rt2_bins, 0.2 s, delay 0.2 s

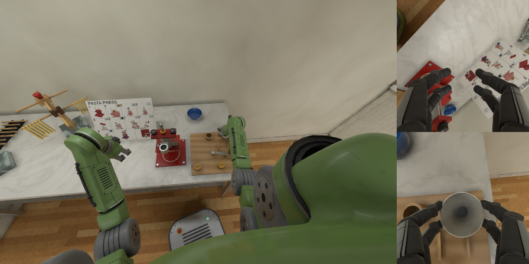R 553 -398 72, 40 -14 -91, -33 -94 0, 67, tips 19 -43 146, 18 39 146, -18 36 146, -18 -39 146. L 523 225 270, 45 2 -89, 75 53 39, 45, tips 19 31 147, 18 -30 147, -18 -31 147, -18 30 147. Base. Camera 102 -26 834, 56 -20 -81, -34 -94 0

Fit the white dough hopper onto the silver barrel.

0 128 128 132 128 128 128 151 128 128 128 128 128 128 128 128 128 128 128 128 128 128 128 128 128 128 162 128 128 128 128 128 128 128 128 128 128 128 128 128 128 128
